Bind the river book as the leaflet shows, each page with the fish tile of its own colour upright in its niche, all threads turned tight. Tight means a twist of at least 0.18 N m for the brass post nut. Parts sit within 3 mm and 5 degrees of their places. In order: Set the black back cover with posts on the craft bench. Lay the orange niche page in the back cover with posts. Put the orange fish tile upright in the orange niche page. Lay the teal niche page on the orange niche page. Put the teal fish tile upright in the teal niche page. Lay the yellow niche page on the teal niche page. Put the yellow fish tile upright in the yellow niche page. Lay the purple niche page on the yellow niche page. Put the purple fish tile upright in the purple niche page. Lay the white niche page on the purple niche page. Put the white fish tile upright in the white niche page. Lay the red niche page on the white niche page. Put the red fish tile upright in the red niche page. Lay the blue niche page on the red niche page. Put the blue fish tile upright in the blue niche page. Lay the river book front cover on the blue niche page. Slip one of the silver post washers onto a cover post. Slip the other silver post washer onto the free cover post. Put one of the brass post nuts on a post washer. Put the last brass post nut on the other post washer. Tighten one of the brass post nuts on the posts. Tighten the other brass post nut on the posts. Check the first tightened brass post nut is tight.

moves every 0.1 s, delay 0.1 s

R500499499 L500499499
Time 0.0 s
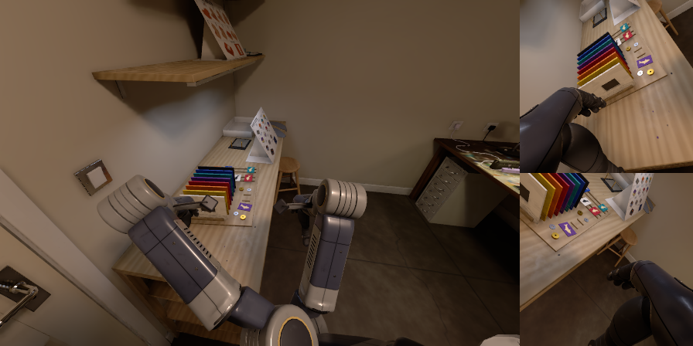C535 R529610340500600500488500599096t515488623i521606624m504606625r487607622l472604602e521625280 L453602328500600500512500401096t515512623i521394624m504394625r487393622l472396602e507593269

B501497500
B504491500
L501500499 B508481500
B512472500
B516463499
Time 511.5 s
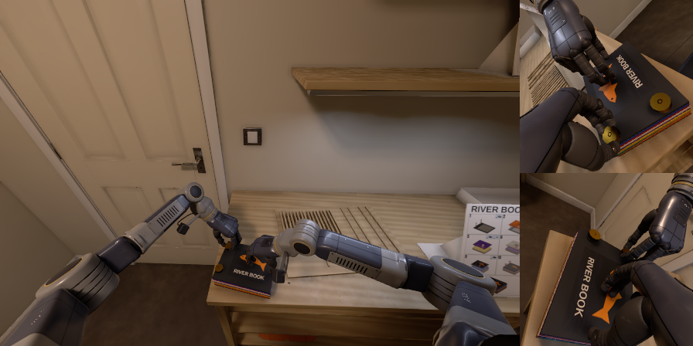C535 R501651331500600500411500545051t515514624i524580625m506580625r490540566l478539559e598601293 L470651350500600500403500523015t516469624i525437625m505439624r490457556l478458551e412599291

Rm500503501 Lt500502500i500498500m500498500
Lt499503500i500497500m500497500
Lt499503500i500496500m500496500
Lt498505499i499495499m501493500r500501502l501502502
Lt499504500i499498500r500502506l501502505
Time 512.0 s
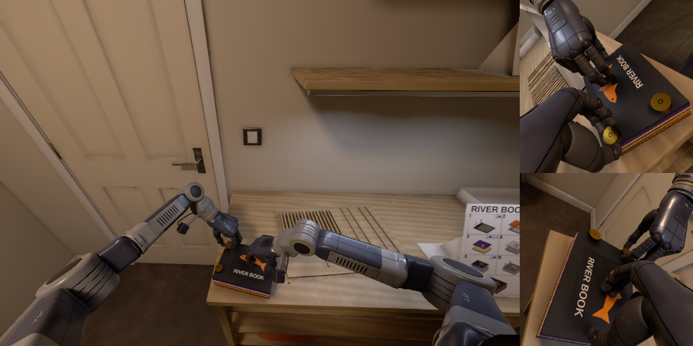C535 R501651331500600500411500545051t515514624i524580625m506580625r490540566l478539559e598601293 L470650350500600500403500523024t516473625i525432626m505435625r490457556l478458551e412599292

Lt499502500m501497501r500501505l500501504
Lr500501503l500501503
L500500499500496500500t500499500m501499500r500501505l500501505
L500501499500477500500i500501500m500501500r500500502l500500502e482508484
L499501499500457500500t500499500m500501500r500500502l501500502
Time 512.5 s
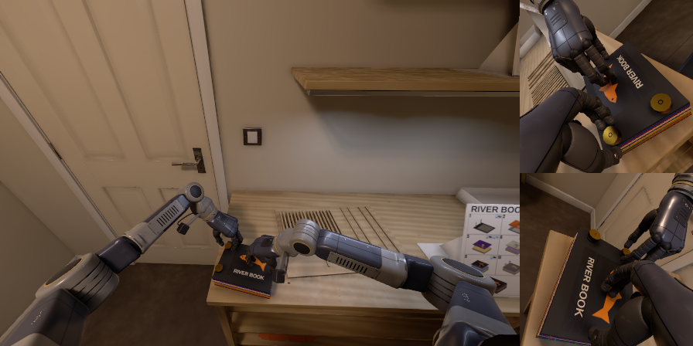C535 R501651331500600500411500545051t515514624i524580625m506580625r490540566l478539559e598601293 L470651350499600500401499516030t515476624i524431626m506431625r490460563l478461558e408600289

L499500498500450500500r500500502l501500501
L501500497500450500500r500500502e489528466
L502500498500451500500r500500502e503534469
Rm501503501 L501500500501452500500
L500499501501452500500
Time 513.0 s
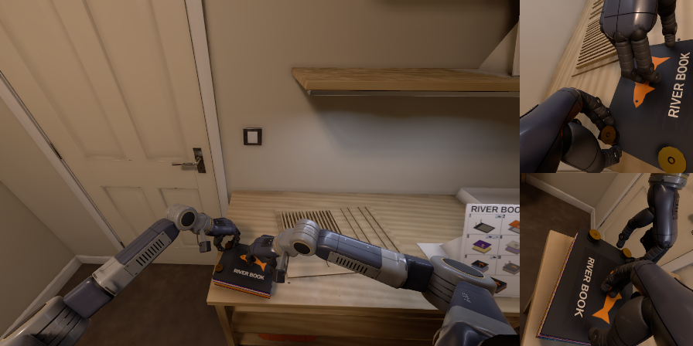C535 R501651331500600500411500545051t515514624i524580625m506580625r490540566l478539559e598601293 L470651349500600499428499431028t516475624i524432626m506432625r490459566l479461559e404614272

L501499500500452500500
L501501499500450500500
L500501500500448501500
Rt500498500 L500501500499455501500
L500501499499475501500
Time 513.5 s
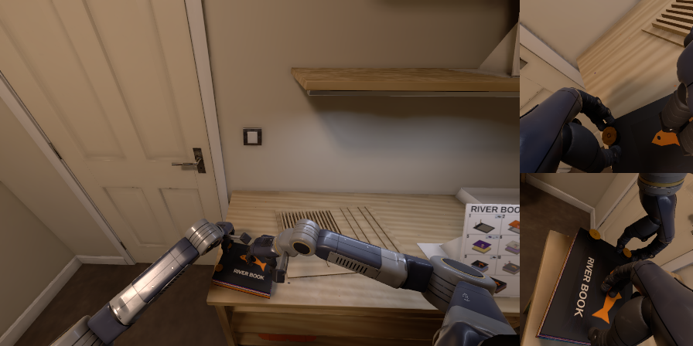C535 R501651331500600500411500545051t515514624i524580625m506580625r490540566l478539559e598601293 L470650350501600501512501401028t516475624i524432626m506432625r490459566l479461559e417622274

Rm500502501 L500501499500492501500
Rt500498501 L499500499500499501500
Lt499495500i500506500m500505500
L500500500
Lt500495500i500506500m500505500
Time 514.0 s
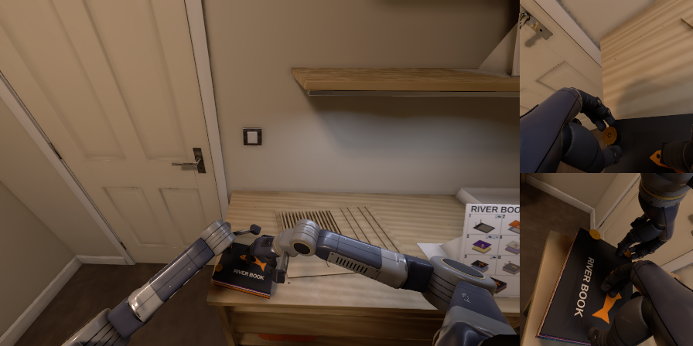C535 R501651331500600500411500545051t515514624i524580625m506580625r490540566l478539559e598601293 L470651349500600500525500403023t515473625i524435626m506434626r490459566l479461559e419622275

Lt501500500i499501500m500506500
hold
Rt500498500 Lt501495499i499504499m500502499
Lt501483495i499510497m500506496r500500498l500499498
Lt502476492i499513496m500509495r500500497l500500497
L501500499500504500500l501500497e495498501
L501500500500515500500m499509496r500500497l501500497e488497496
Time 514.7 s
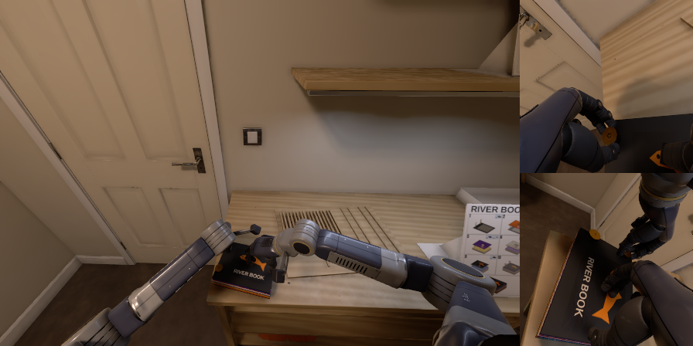C535 R501651331500600500411500545051t515514624i524580625m506580625r490540566l478539559e598601293 L470651349500600500525500403017t515470624i524438626m507438625r490459564l479461557e418622275

L500500500500523500500t503477492i497513496m499510496r500500497
L500500499500526500500t502474490i497515495m499511495l500500498
Rt500499501 L500499499500527500500r500500497l500500498
L501499500500527500500t499474490i497516494m500511495l500500498
L501499500500523499500t497473489i496517493r500499497l500499498e486491499
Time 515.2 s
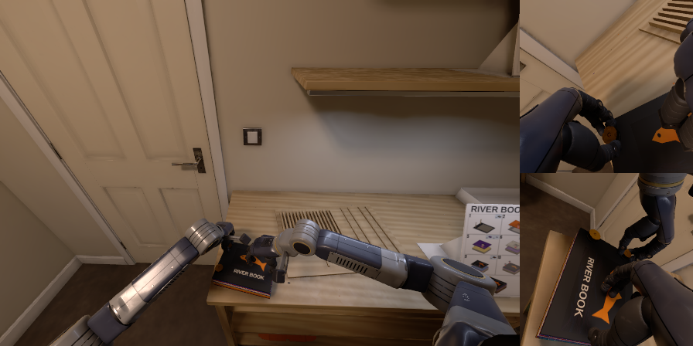C535 R501651331500600500411500545051t515514624i524580625m506580625r490540566l478539559e598601293 L470651349499600500481500402014t520468624i525438626m505440624r490460560l479461554e410620270

L501499500500512499500t495473489l500499498
Lt493473489r500499498
L502499499500501500500t492473489l500499499
hold
Lt491473489r499499499l500499499
Rt500499500 L502499499500503500500
